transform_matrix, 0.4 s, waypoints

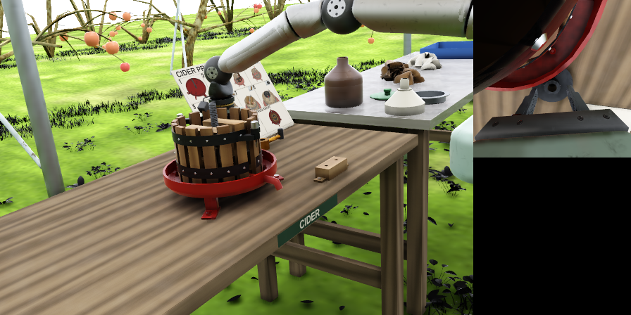R 750 111 52, 0 0 -100, 97 26 0, 58. Base. Camera -138 1055 445, 64 -71 -30, -76 -64 -10
matrix: -0.262 0.965 0.001 0.750 0.965 0.262 0.003 0.111 0.003 0.002 -1.000 0.052; gripper: 0.058
base: 0.000 0.000 0.000

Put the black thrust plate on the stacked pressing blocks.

matrix: -0.262 0.965 0.002 0.750 0.965 0.262 0.003 0.111 0.003 0.002 -1.000 0.024
